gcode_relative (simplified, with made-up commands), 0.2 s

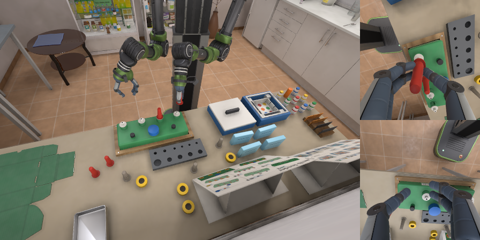R 397 -392 212, 0 0 -100, -37 93 0, 37, tips 0 -28 146, 12 27 147, -12 26 147. L 451 -128 206, 0 0 -100, 98 -18 0, 12, tips 0 13 145, 12 -17 146, -12 -16 146. Base. Camera 1077 -209 814, -62 9 -78, 9 99 4

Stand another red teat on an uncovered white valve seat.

T1 G91 G1 X0.0 Y0.0 Z0.0 A0.0 B0.0 C0.0 S37.6
T2 G91 G1 X-0.7 Y-3.3 Z-8.6 A0.0 B0.0 C-0.2 S0.5
T2 M100 (thumb) 0.0 0.8 1.1
